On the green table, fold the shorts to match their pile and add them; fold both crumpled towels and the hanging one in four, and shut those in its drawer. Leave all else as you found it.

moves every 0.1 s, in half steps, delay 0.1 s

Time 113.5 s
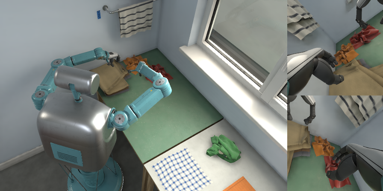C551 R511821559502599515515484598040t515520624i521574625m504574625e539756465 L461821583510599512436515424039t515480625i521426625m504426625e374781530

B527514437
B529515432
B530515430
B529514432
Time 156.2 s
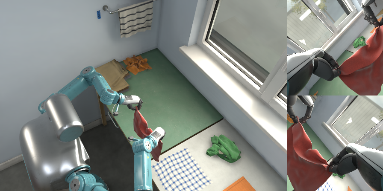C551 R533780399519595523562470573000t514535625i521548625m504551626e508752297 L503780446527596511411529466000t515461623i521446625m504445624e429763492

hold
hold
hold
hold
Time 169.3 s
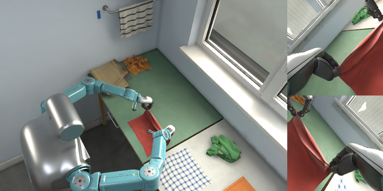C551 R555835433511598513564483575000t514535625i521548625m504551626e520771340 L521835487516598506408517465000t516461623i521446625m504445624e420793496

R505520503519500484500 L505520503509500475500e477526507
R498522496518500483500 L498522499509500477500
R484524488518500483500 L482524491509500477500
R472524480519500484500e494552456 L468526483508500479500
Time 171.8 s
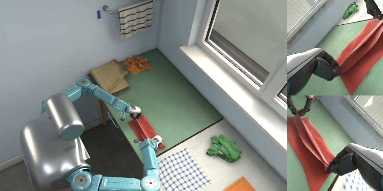C551 R533848420503600503565496576000t514535625i521548625m504551626e521776330 L500848473504600502407504464000t516461623i521446625m504446624e410799499

R492506495491500506500 L495506497496500510500
R488510493490500508500 L493508496496500510500
R487510490493500507500 L492508495496500510500
R487510490495500504500 L492510495
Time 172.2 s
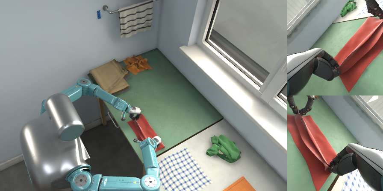C551 R531849418498600498565503576000t514535625i521548625m504551626e521776331 L498849472497600499407497464000t516461623i521446625m504446624e412799499

R489512491 L492512495498500503500
R488512493 L490514496
R489514491501500498500 L490514496501500498500
R491514492504500498500 L492516495503500495500
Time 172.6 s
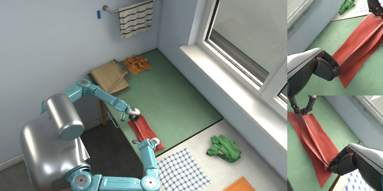C551 R529852416498600497565504576000t514535625i521548625m504551626e520777330 L496852471496600498407496464000t516461623i521446625m504446624e411801499

R493514493505500496500 L493514496503500495500
R496510495505500496500 L494510499501500494500
R498508496 Lt500494498
hold
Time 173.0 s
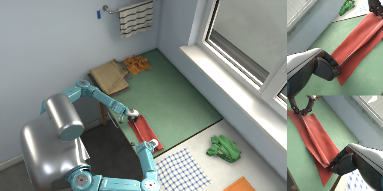C551 R528853416500600500565500576000t514535625i521548625m504551625e520779328 L495854470500600500407500464001t516462623i521446625m504446624e409802499

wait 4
Rt502512496i499496498m500499499 Lt500497499i499502499m500499500
Rt502498499i501513503m499512501 Lt499508501i500490501m500488501
Rt502483500i500527502m500521501 Lt499521502i500479501m500477501
Rt502478500i500532501m500525501 Lt499525502i500476501m500480501
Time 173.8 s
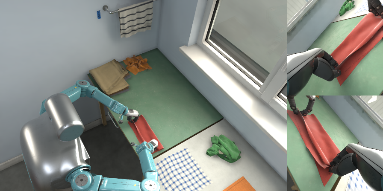C551 R528854416500600500565500576011t515532624i521555627m504560625e520779328 L495854470500600500407500464016t515468624i521438625m504436625e409802499

Rt501477499i499529497m500519499 Lt500521501i500477500m501482501
Rt500483498i499522495m500518498 Lt500515499i500483499m501485500
Rt500488498i500514496m500515499 Lt500510499i500488499m501487500
Ri500502500 Lt500504499i500496499m500491499
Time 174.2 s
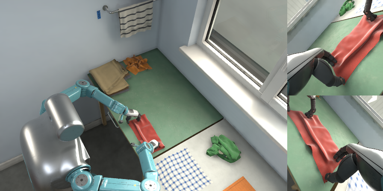C551 R528854415500600500565500576062t515508623i520586623m504583624e520780328 L495854470500600500407500464061t515491624i521413625m505416625e409802499

Rt500498500i501496502m500505500 Lt500498500i500504500
Rt500508501i500491502m500497501 Lt500496501i500506501m500499500
Rt500513501i500491501m500493501 Li500505501m500501501
Rt500503501i500499501m500498501 Lt500498500m499502501
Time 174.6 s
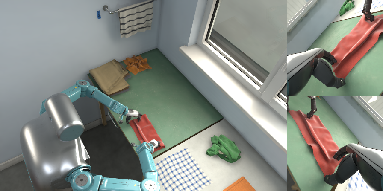C551 R528854415500600500565500576056t515512624i521580625m504585625e520780328 L495854470500600500407500464059t515489625i521417625m505413625e409802499

Rt500500501i500499501 Li500503500m499503501
Rt500503500i500496500m500499500 Lm499503501
Rt500507499i500494499m500498500 Lm500504500
Li501500500m500504500
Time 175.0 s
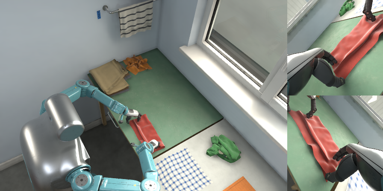C551 R528854415500600500565500576049t515516624i521576625m504583625e520780328 L495854470500600500407500464055t515488624i521419625m504416625e409802499

Rt500503500i500497500m500497500 Li500499500
Lm500503500
Rt500499501
hold
Rm500498501
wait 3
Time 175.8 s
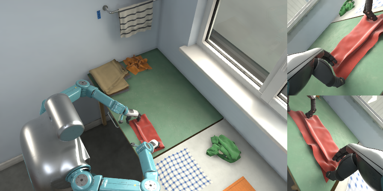C551 R528854416500600500565500576044t515517625i521573625m504580625e520779328 L495854470500600500407500464054t515488624i521419625m504419625e409802499

R500502500
Lm501502500
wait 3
Lm500500501
hold
Rm500499500 L500500500
R500498500 L500498500
R500494500 L500494500m499500500
R500484500 L500486500
R500474500m500499500e501478498 L500474500
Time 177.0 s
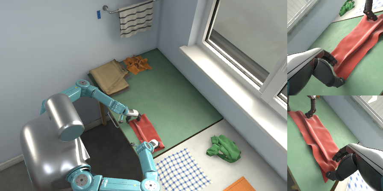C551 R528853415500600500565500576044t515517625i521573625m504579625e520779328 L495853470500600500407500464054t515488624i521418625m504419626e409802499

R500468500t500495500i500508501m500502500 L500468500m500499499
R500466500m500503500 L502464501
R500468500i500506500 L502468501
R500474500 L500476500
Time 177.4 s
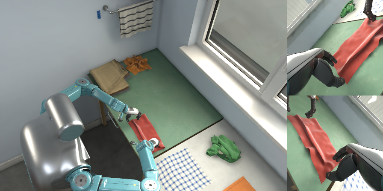C551 R527846415500600500565500576052t515514625i521580626m504581625e520774327 L495846470500600500407500464054t515488624i521418625m504419625e409799500

R500486500 L500486500
hold
hold
hold
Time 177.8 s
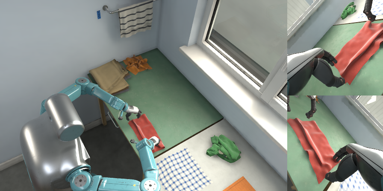C551 R528844415500600500565500576054t515513625i521581625m504581625e520773327 L495844470500600500407500464054t515488624i521418625m504419625e409798500

R497500508500502500500t500506500i500495500m500495500 L503500495500502500500t500495500i500505500m500504500
R493500515500506500500 L509500489
R490502524500508500500t500506500i500495500m500495500 L514502481500504500500t500495500i500505500m500504500
R487504532500510500500t500502500i500499500m500499500 L519504477500506500500t500496500i500504500m500504500e523498489
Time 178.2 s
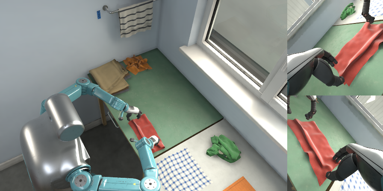C551 R526844418500600500567500574044t515518625i521576625m504577625e521774330 L497844468500600500406500466046t515483624i521423625m504422625e412798499

R487506532500510500500t500506499i500496500m500498500 L519508477i500502500m500501500e523498489
R488508528500508500500t500501500i500499500m500499500 L516508477500504500500t500499500i500502500m500501500
R489510521t500505499i500496499m500498499 L514510481t500499500i500502500
R490512520501502498500t500498500i501500500m500499500 L512510481t500495499i500504499m500502500
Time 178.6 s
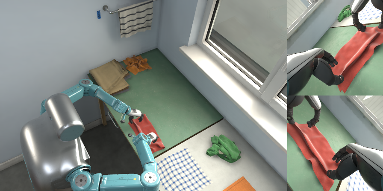C551 R524845424500600500571500570038t515521624i521573625m504575625e520776338 L501845464500600500405500469041t515481624i521426625m504424625e416799497

R491516515500502500500i500501500 L509516485t500499500i500501500m500500501
R492522514e498508518 L508522486t500496500i500502500m500501500
R495528511e498510518 L507528488t500502500i500498500m500501500
R495532508 L506532490t500502500i500498500
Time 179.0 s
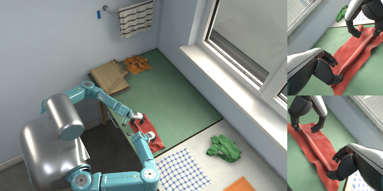C551 R522850427500600500572500569040t515520624i521574625m504574625e520778342 L503850461500600500405500469036t515478624i521428625m504425625e418801494

R497526505 L504528493
R499518502 L503520495
R499510502
hold
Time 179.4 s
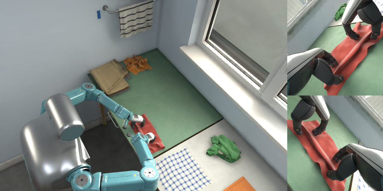C551 R522854428500600500572500569040t515520624i521574625m504574625e520780343 L503854460500600500405500469039t515480624i521426625m504426625e419803493

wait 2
Rt500493500i500506500m500506500 Lt500507500i500494500m500493500
Rt500486500i500511500m500514500 Lt500515500i500488500m500486500
Rt501481499i500513500m500518499 Lt500519500i500486500m500481500
Rt501483499m500516499 Lt500517500i500488500m500484500
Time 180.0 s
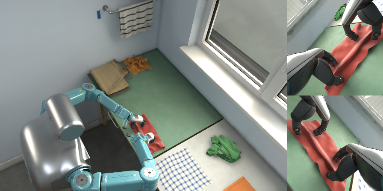C551 R521854428500600500572500569056t515511624i521582625m504583625e520781343 L503854460500600500405500469057t515490624i521418625m504417625e419803493

R501502498t500492500m500511499 Lt500505500i500495500m501489499
Rt500501501 Lt500497500
R502500501t500506501i500497500m500499501 Li500501500m500498499
R503500502t500511500i500494500m500494501 L503500502m500505501
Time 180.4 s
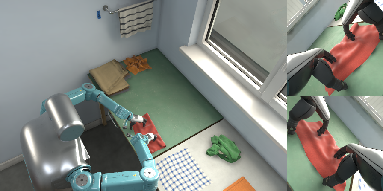C551 R521854428500600500572500569076t515501624i521588625m504596624e520781343 L503854460500600500405500469076t515497624i521410625m505403624e419804493

R505500503t500513500i500492500m500492501 L507500504i500501500m500507501
R507502504m500493500 L507500504i500501500m500507501
R507502504i500495500m500494500 L505500503
R505502503i500496500m500494500 L505500503m499504500
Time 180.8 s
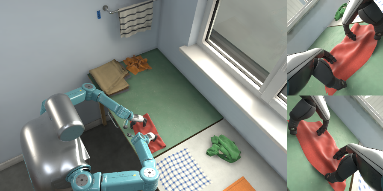C551 R523854429500600500572500569056t515514624i521581625m504588625e520781344 L505854460500600500405500469070t515496624i521411625m505410625e419803493

R505500503 L507502504
R505500503m500496500 L505500503
Ri500499500 L503500502
R503500502m500498500 L503500502
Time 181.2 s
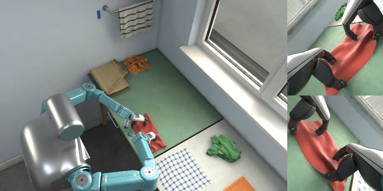C551 R524854429500600500572500569050t515515624i521577625m504583625e520781344 L505854461500600500405500469068t515495624i521411625m504413625e420803493

R503498502m500498500 L502498501m500499500
R502492501i500499500 L502492501
R500484500 L500484500m500498500
R500474500t500497500i500505500m500501500 L500474500
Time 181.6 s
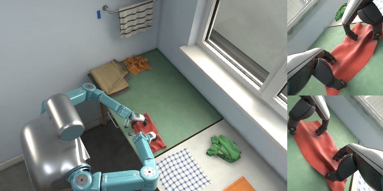C551 R524853430500600500572500569049t515515624i521576625m504581625e520780344 L506853461500600500405500469068t515495624i521411625m504412625e420802493

R500466500t500491500i500511500m500506500 L500466500
R500462500t500490500i500512500m500508500e501472494 L500462500
R500464500 L500464500
R500468500 L500470500
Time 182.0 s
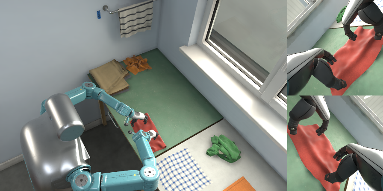C551 R524846430500600500572500569065t515507625i521587625m504587625e520775343 L506846461500600500405500469069t515495624i521411625m504411625e421799494

R500480500 L500480500
L500490500
R500498500
hold
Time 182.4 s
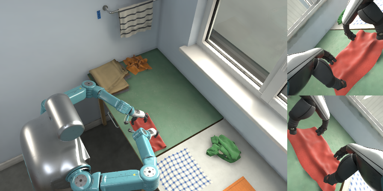C551 R524842430500600500572500569069t515505624i521589625m504589625e520774343 L506842461500600500405500469069t515495624i521411625m504411625e421798494

hold
B505500500
B517498499
L502502501500502500500 B530497499
R506506501500500500500 B536496499
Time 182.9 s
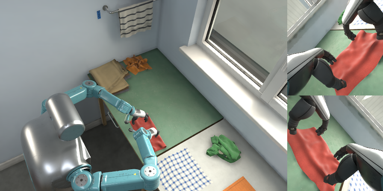C551 R528842431500600500572500569069t515505624i521589625m504589625e526774346 L510842463500600500405500469069t515495624i521411625m504411625e427798497

R502502501 B531496499
B516498499
hold
hold
